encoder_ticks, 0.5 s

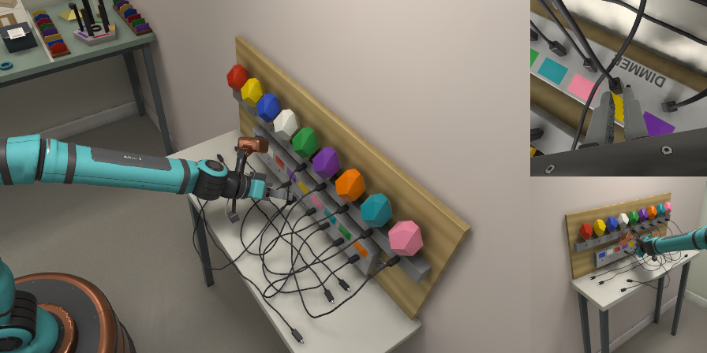R joints -8 6 111 -98 9 57, 872 83 918, 90 -2 -43, -29 71 -64, 11. Camera 682 -624 1761, 13 68 -72, 98 -18 0
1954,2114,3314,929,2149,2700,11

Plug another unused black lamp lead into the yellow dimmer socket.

1952,2133,3315,784,2156,2847,0
